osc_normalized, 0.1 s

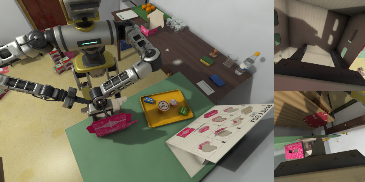R 282 -99 860, 28 82 -50, -95 32 0, 0. L 390 -25 853, 0 0 -100, 0 -100 0, 80. Base. Camera 735 -5 1570, -51 25 -82, 34 94 7

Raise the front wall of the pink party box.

[-0.016, 0.007, -0.008, 0.000, -0.002, -0.012, 1.00, 0.000, 0.000, 0.000, 0.000, 0.000, 0.000, -0.46, 0.000, 0.000, 0.000]
